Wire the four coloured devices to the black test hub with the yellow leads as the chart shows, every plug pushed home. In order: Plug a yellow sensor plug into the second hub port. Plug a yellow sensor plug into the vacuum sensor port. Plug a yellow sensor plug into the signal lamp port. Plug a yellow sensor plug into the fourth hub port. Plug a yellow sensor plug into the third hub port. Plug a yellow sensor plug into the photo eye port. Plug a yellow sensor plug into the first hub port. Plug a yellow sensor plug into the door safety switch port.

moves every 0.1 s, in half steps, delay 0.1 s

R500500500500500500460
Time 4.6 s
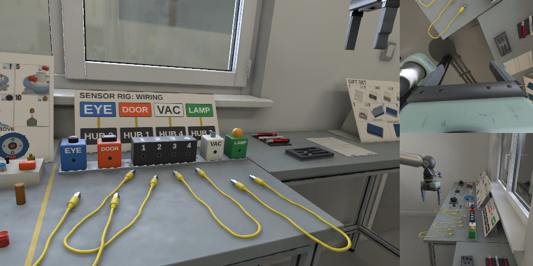C516 R585486402502600502505498600110e615421315

R487508498501504502460
R470518495502510504460
R449530493503514505460
R429542490505520509467
R416552488506526511500
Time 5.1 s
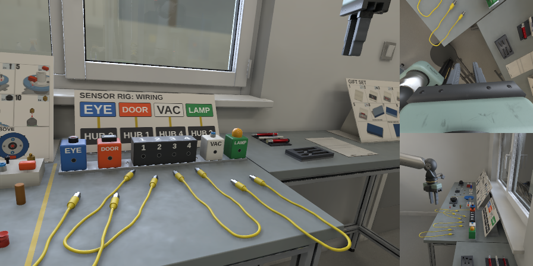C516 R577491401499600504514497599026e614421316

R411554486506528511500
R409554487506526511500
R409554487508526511500
R411554486508528511500
R411554486507528512500
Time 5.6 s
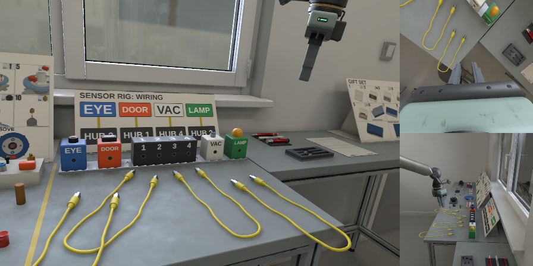C516 R550507397490599512542493590026e607423320

R409556487507526512500
R409554487507526512500
R409552487507528512500
R412554488507528512500
R412554488507528512500
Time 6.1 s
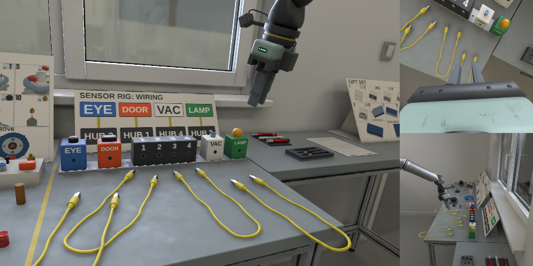C516 R525523394484596521565494576026e594427326

R410554489506526511500e440526519
R414556491506526511500e434530517
R421562497507526512500e430534508
R435566501507526510500e431536503
R452566507507524510500e435538501
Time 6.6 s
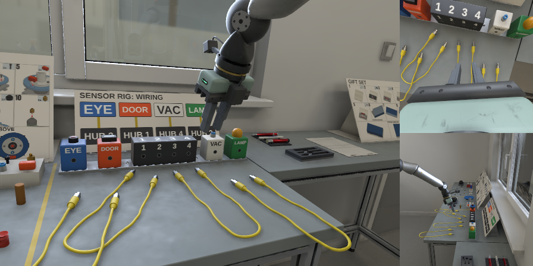C516 R502539392481593531582498557026e576436330

R471558513505518509500
R484540513503512505500
R494524510502506504500
hold
hold
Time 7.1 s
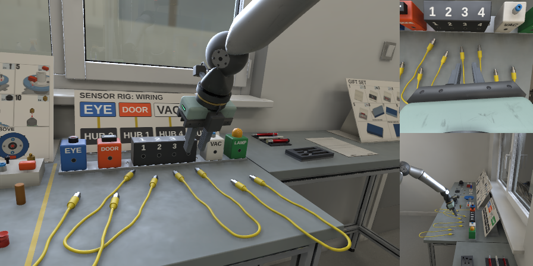C516 R498549395480591535588500548026e567441330

hold
hold
R491518505
R482538509
R474554511
R472558515
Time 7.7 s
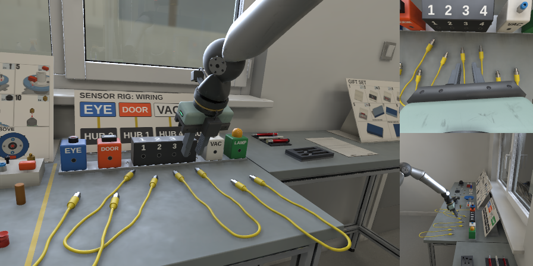C516 R495555396481592535588500548026e562446333

R477558517
R487548518
R491538516
R493534513
R495524507
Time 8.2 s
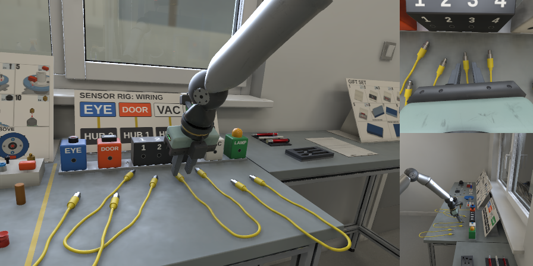C516 R491567400481592535588500548026e556454337

R497510504
hold
hold
R500500500500500500475
hold
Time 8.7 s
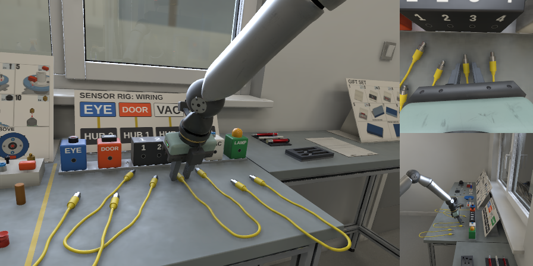C516 R490570401480591535588500548025e554457338

hold
hold
R500496500
R500480500499504503500
R494464501497510506500
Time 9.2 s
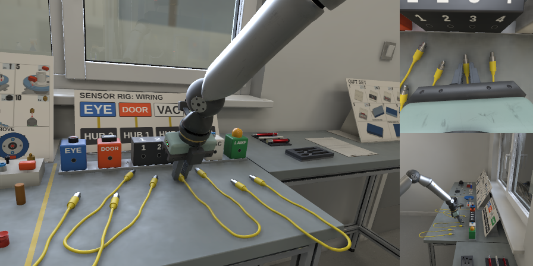C516 R490569402480591535588501547014e555456338

R472464508494512510500
R450476517494514510500
R450492522496512509500
R464500521498506505500
R482500517499502503500
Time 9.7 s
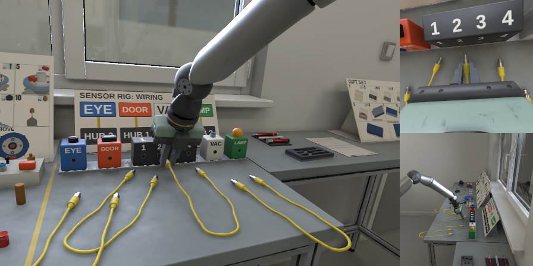C516 R481563405477591534592509538014e554458340

R492500511
R497498506
R498500505
hold
hold
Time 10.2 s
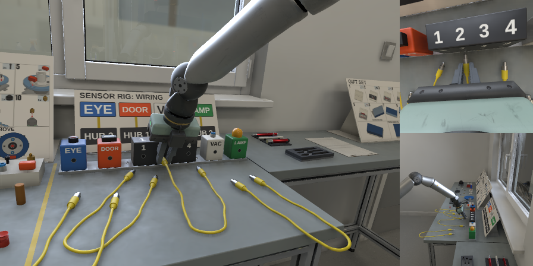C516 R479563408476591534592510537014e553461342

hold
R497500506
R494500510501502502500
R493502513
R493500513500500500500
